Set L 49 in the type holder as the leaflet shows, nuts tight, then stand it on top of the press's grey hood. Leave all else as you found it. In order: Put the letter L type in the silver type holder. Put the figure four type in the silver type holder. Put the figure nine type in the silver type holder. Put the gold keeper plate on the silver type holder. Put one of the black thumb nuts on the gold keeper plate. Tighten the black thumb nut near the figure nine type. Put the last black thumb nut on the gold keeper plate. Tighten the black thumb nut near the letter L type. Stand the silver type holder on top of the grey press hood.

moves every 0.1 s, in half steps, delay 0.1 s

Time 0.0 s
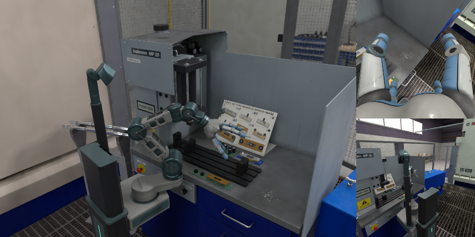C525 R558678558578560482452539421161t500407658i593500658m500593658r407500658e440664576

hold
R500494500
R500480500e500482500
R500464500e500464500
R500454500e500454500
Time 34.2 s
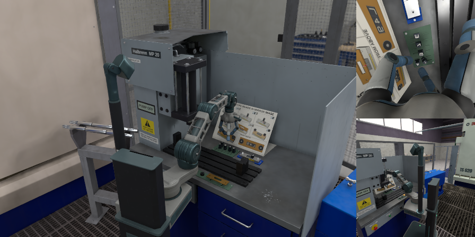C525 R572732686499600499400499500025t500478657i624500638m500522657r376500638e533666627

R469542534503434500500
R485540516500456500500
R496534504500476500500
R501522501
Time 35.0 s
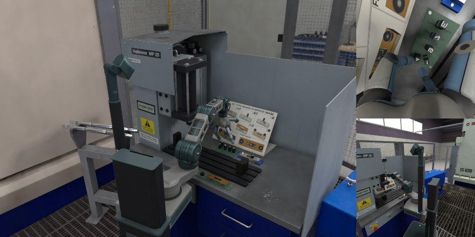C525 R566743692499600500410499456025t500478657i624500638m500522657r376500638e532670629

hold
Rr503500502
Rr507500506
hold
Rr507500505
Rr507500505
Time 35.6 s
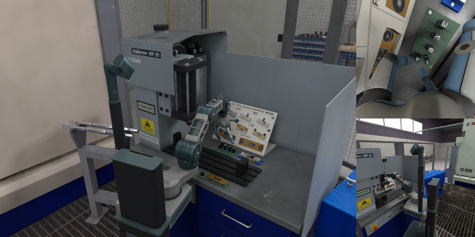C525 R566743692499600500410499456025t500478657i624500638m500522657r383500644e532670629

Rr507500505
Rr507500505
Rr507500505
Rr507500505
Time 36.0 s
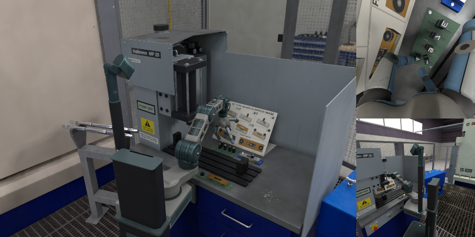C525 R566743692499600500410499456025t500478657i624500638m500522657r392500650e532670629

Rr508500504
Rr508500504
Rr508500504
Rr503500501
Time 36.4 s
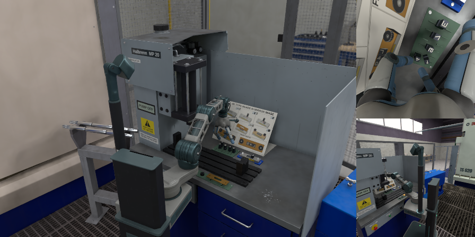C525 R566743692499600500410499456025t500478657i624500638m500522657r401500656e532670629

Rr497500498
Rr508500503
Rr508500503
hold
Rr508500503
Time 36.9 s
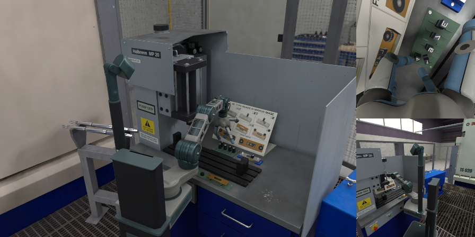C525 R566743692499600500410499456025t500478657i624500638m500522657r408500658e532670629

Rr508500503
Rr508500503
Rr506500502
hold
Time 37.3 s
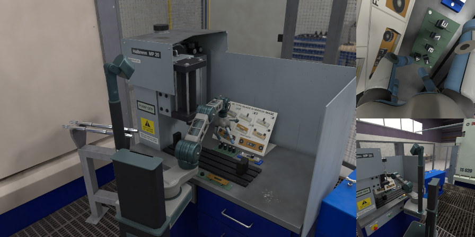C525 R566743692499600500410499456025t500478657i624500638m500522657r416500661e532670629

hold
Rr497500498
Rr502500500
hold
Rr505500501
Rr504500501
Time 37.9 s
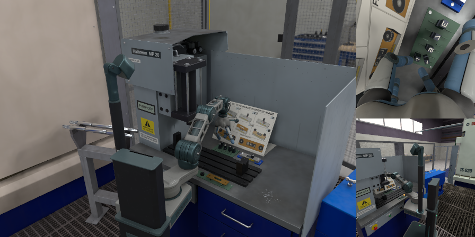C525 R566743692499600500410499456025t500478657i624500638m500522657r420500662e532670629

Rr504500500
Rr503500500
Rr503500500
Rr504500500
hold
Rr504500500
Rr504500500
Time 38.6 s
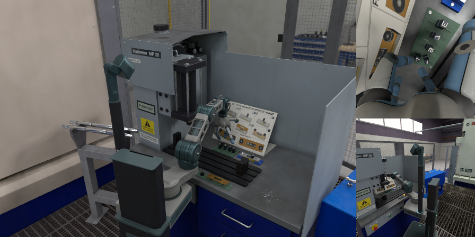C525 R566743692499600500410499456025t500478657i624500638m500522657r429500662e532670629

Rr497500498
Rr504500500
Rr505500500
Rr507500501
Rr505500500
hold
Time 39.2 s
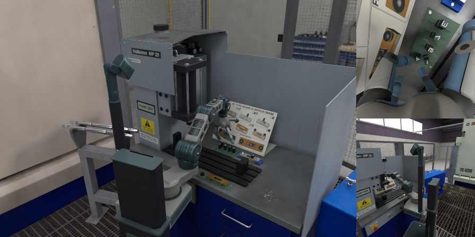C525 R566743692499600500410499456025t500478657i624500638m500522657r434500662e532670629

Rr503500500
Rr503500500
hold
Rr502500499
hold
Rr502500499
Rr503500499
Rr503500499
Rr503500499
Rr503500499
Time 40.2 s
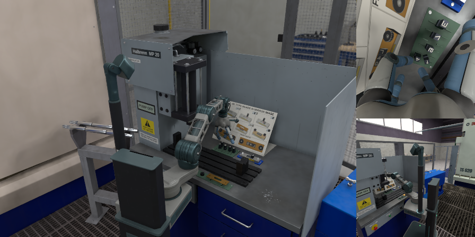C525 R566743692499600500410499456025t500478657i624500638m500522657r443500660e532670629

Rr503500499
Rr503500499
Rr503500499
Rr503500499
Rr503500499
Rr503500499
Rr503500499
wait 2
R501500499500524500500
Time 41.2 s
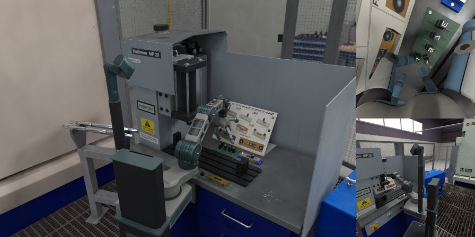C525 R566743692499600500410499456025t500478657i624500638m500522657r450500657e532670629

R501500499500552500500
R503498497500576500500
R504498498500592500500
R504498498499600499500
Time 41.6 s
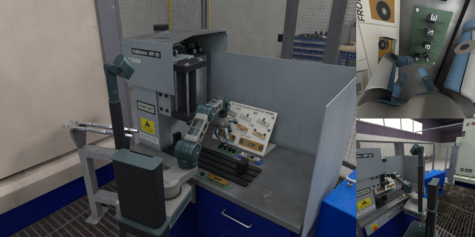C525 R567743691499600500400499498025t500478657i624500638m500522657r450500657e531669630

R504500498499598499500
R501500499500580500500
R503500497500556500500
R503498497500530500500
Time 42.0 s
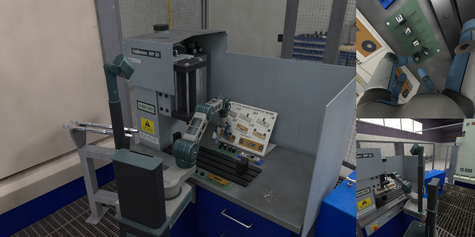C525 R567743691500600500419500559025t500478657i624500638m500522657r450500657e530668630

hold
hold
hold
R494508497500502500500
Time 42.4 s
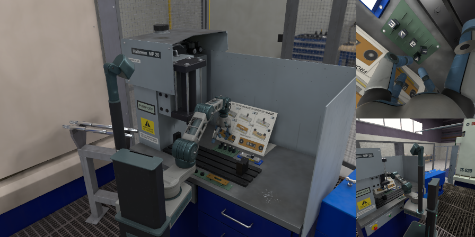C525 R568742691500600500424500565025t500478657i624500638m500522657r450500657e530668630

R488516495
R493526496500502500500
R499532499
R500534500
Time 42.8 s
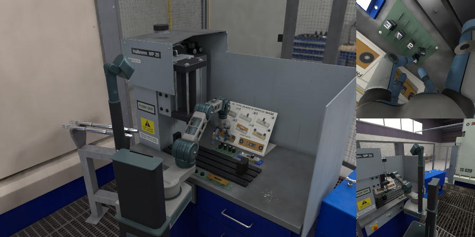C525 R566747690500600500425500566025t500478657i624500638m500522657r450500657e530667630

R499526501
R499518499
R500510500
hold
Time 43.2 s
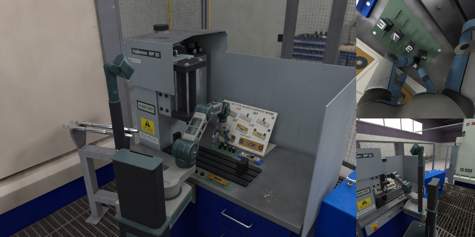C525 R566752690499600500425500566025t500478657i624500638m500522657r450500657e530668631

R500500500
hold
R500500500
Rt500504501m500497500
Rm500495499
Rt500504501m500494499
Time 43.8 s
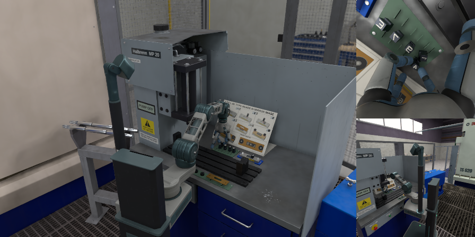C525 R566752690500600500425500566022t500480658i624500638m500521657r450500657e530669631

Rt500506499m500494498
Rt500507498m500494498
Rt500508497m500494497
Rt500508498m500493497
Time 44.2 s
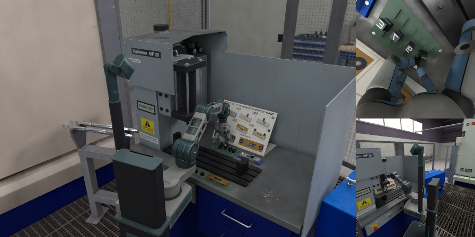C525 R566752690500600500425500566013t500485658i624500638m500516656r450500657e530669631

Rt500508497
hold
Rm500492496
hold
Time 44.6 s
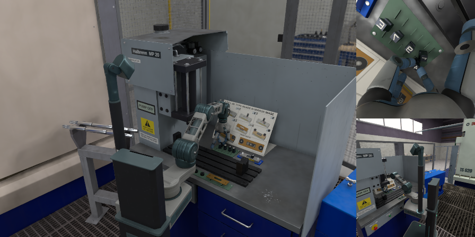C525 R566752690500600500425500566012t500487658i624500638m500517657r450500657e530668631

hold
R500482500
R500464500500502500500
R499452499500516500500
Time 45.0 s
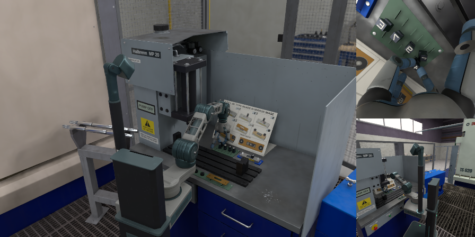C525 R566750690500600500425500566012t500487658i624500638m500517657r450500657e530667630

R497450492500534500500
R494460483500560500500
R489476474499582501500
R487488469499592501500
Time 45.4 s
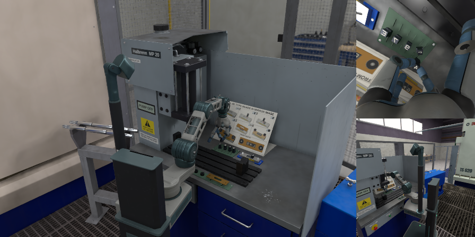C525 R565741688500600500452500587012t500487658i624500638m500517657r450500657e527661627

R486492468499594499500
R487492467499594499500
R486494465499594501500
R486496465499594501500
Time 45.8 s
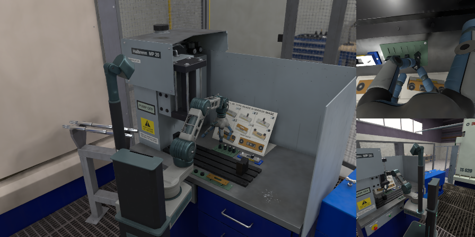C525 R562739681500600500520500598012t500487658i624500638m500517657r450500657e522654623

R484498467500594500500
R484498467500594500500
R486498465499594501500
R487498467499594501500e473484488
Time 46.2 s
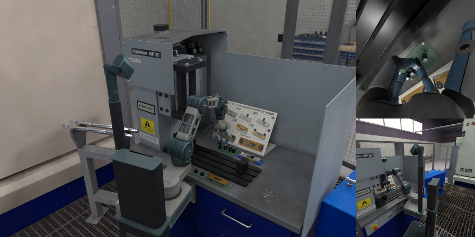C525 R559739674500600500579500562012t500487658i624500638m500517657r450500657e518649619

R486498468500594500500
R484498467499592499500
R486500465497592500500
R486502465499594501500
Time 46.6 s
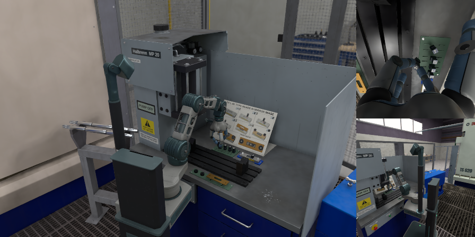C525 R556739666500600500600500496012t500487658i624500638m500517657r450500657e512646616

R483502465500590500500
R478506453500572500500
R475512442499550501500
R475522442497526500500
